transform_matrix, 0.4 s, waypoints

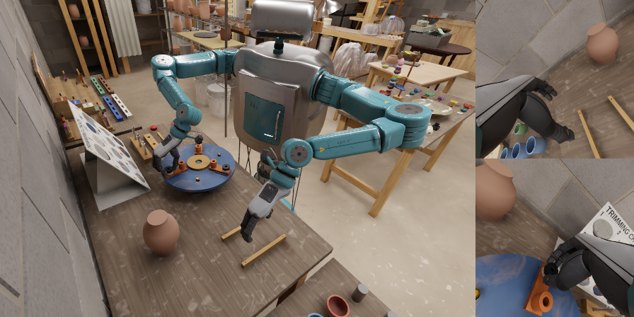R 546 -123 117, 1 0 -100, 93 -36 0, 22, tips 13 26 124, 24 62 126, 6 64 125. L 557 301 171, -1 -1 -100, -100 0 1, 78, tips 15 0 124, 24 -93 125, 6 -93 125. Base. Camera 910 510 706, -61 -50 -61, -65 76 3
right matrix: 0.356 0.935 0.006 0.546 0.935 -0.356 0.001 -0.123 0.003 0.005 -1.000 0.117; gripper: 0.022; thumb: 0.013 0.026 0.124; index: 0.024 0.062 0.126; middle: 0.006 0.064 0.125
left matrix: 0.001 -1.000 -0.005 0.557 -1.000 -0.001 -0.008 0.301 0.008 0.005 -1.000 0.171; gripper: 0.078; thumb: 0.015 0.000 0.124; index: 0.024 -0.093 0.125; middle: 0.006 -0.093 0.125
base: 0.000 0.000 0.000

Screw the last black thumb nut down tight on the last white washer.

right matrix: 0.951 0.310 0.005 0.547 0.310 -0.951 -0.008 -0.121 0.002 0.009 -1.000 0.118; gripper: 0.007; thumb: 0.017 0.039 0.121; index: 0.023 0.053 0.123; middle: 0.006 0.058 0.123
left matrix: 0.001 -1.000 -0.005 0.557 -1.000 -0.001 -0.009 0.301 0.009 0.005 -1.000 0.171; index: 0.024 -0.094 0.125
